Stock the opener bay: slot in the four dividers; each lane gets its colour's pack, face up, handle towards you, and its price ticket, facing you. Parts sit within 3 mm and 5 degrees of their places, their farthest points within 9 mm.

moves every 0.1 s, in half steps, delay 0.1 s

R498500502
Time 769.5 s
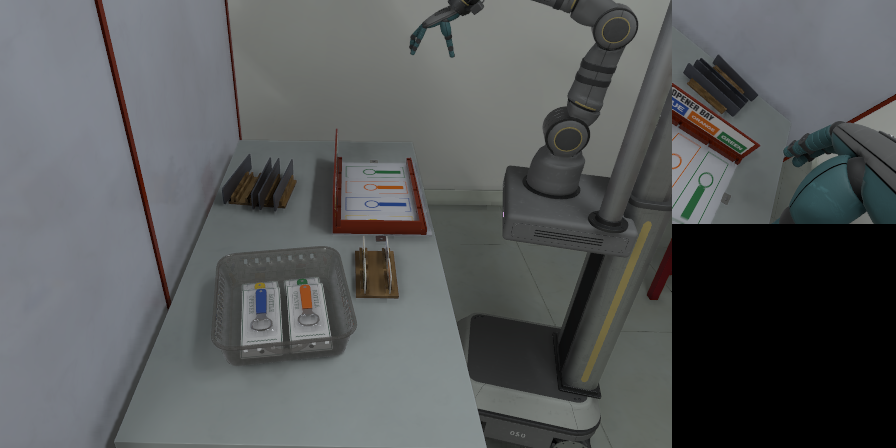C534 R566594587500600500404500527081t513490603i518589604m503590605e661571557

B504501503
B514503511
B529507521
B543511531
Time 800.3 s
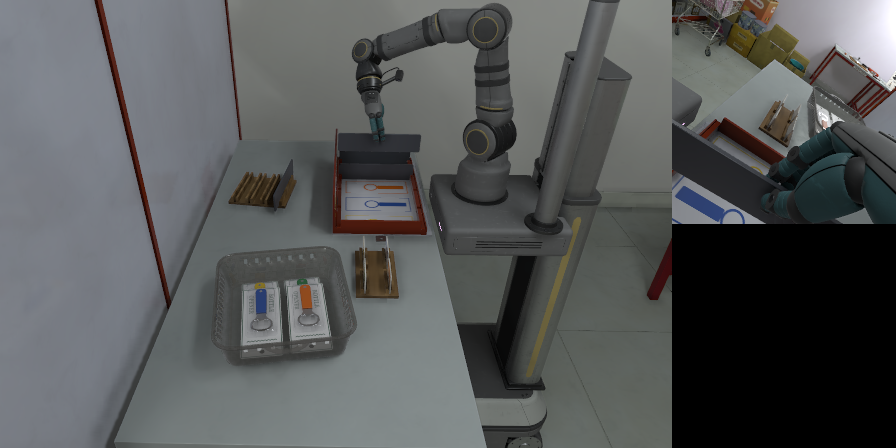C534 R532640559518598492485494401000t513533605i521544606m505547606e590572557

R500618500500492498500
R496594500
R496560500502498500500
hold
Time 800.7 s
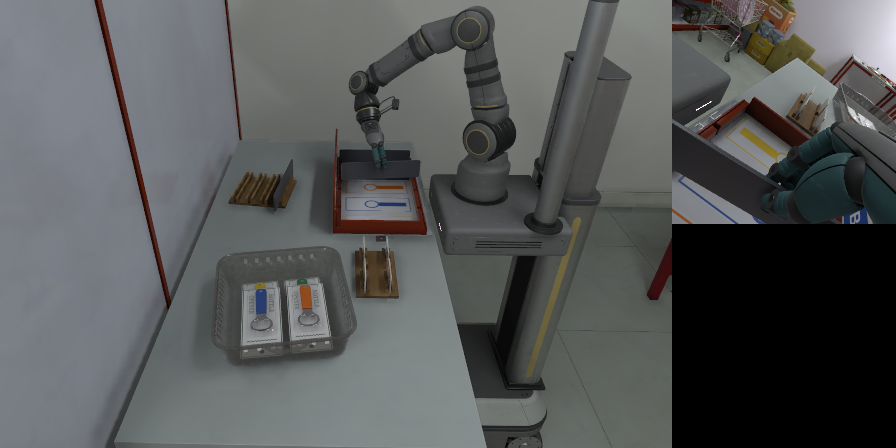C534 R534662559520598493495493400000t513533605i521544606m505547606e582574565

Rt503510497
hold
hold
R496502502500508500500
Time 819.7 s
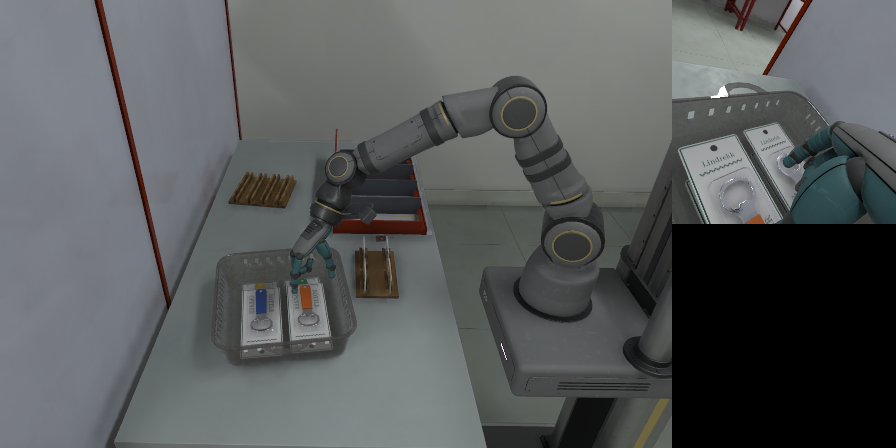C534 R491663440510598484415500447047t513498605i513580605m505537562e578581457

R492538503
hold
hold
hold
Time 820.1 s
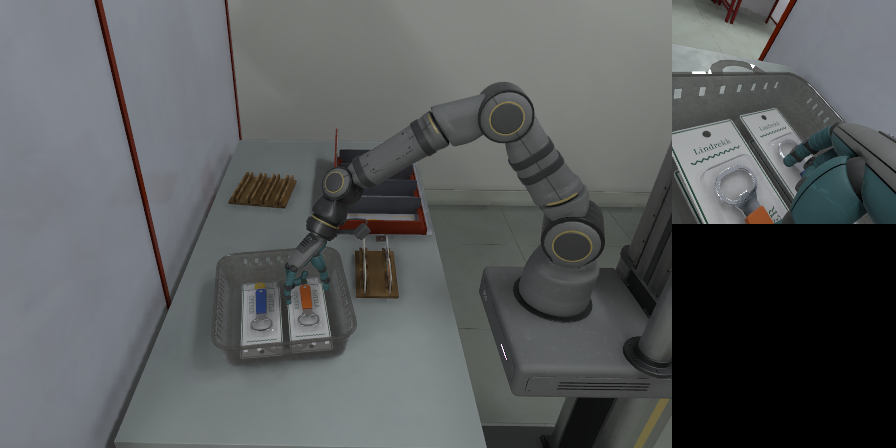C534 R489669441509598484413500450047t513499605i513580605m505537562e574584459

hold
R500510500
R500520500
R498528502
R498532502
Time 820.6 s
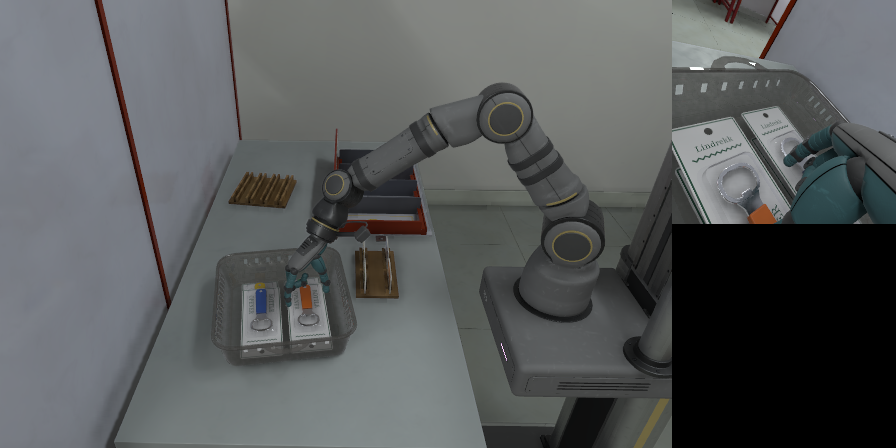C534 R489671441509598484413500450047t513499605i513580605m505537562e573584459

R498534502502498500500
R500536502t500502500i500495501
R500528500t500504500i500493501
R500518500500500500500
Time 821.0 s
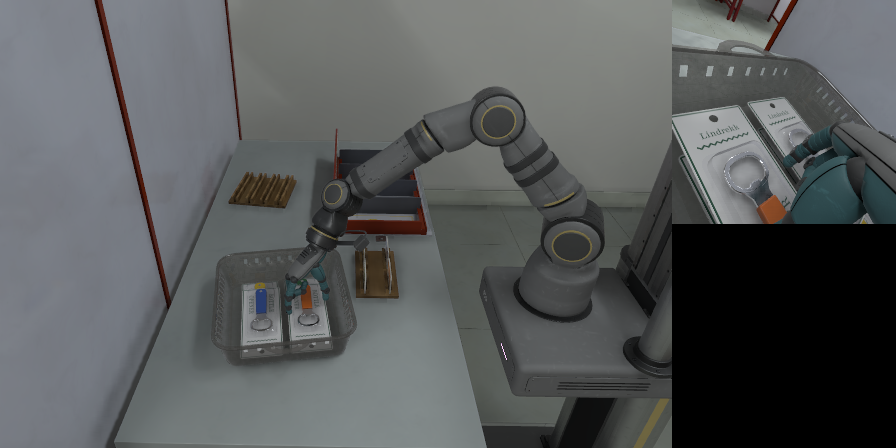C534 R489676441509598485414500449045t513500605i513578605m505537562e571586460

Rt500504500i500496500
Rt500503500i500497500
Rt500503500i500502500
Rt499501500i500499500
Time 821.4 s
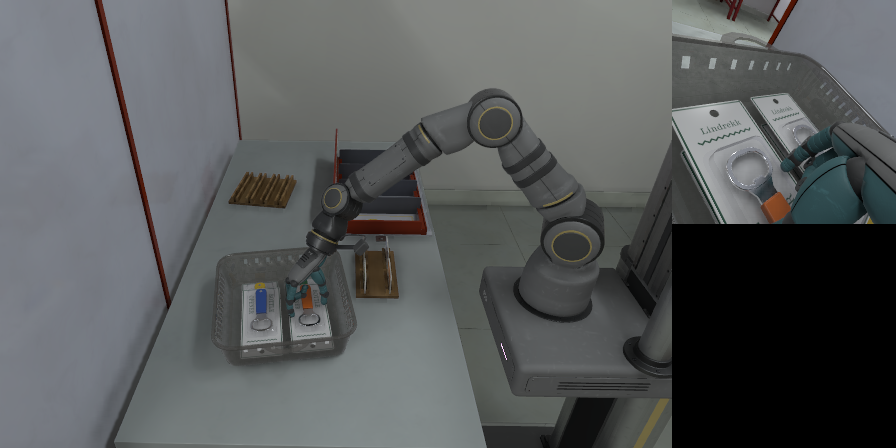C534 R489678441509598485414500450039t513503605i513574606m505537562e570587461

Rt500505500i501493500m500500499
Rt500511500i501487500m500500497
R500488502t501513500i501487500
R500468502t500514499i500487499m500500497
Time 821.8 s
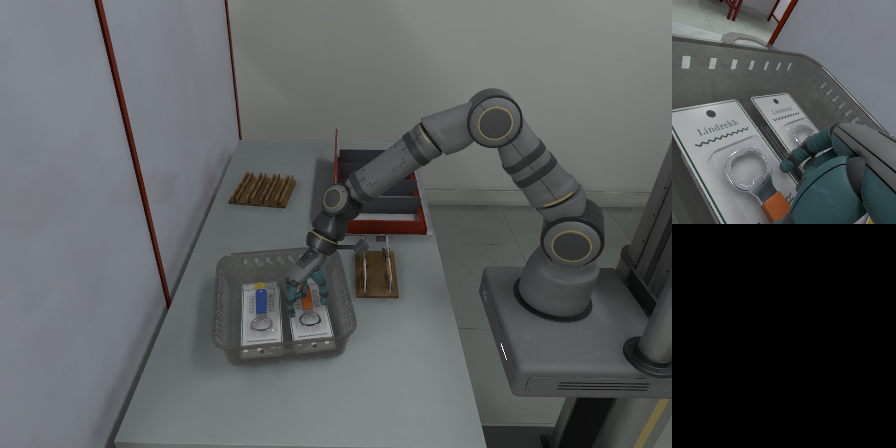C534 R489678441509598485414500450037t513505605i513572606m505537560e570587461

R503432508500502500500m500500497
R506392520500508500500t501513499i501487499
R516372545500518500500m500500497
R529370578500530500500
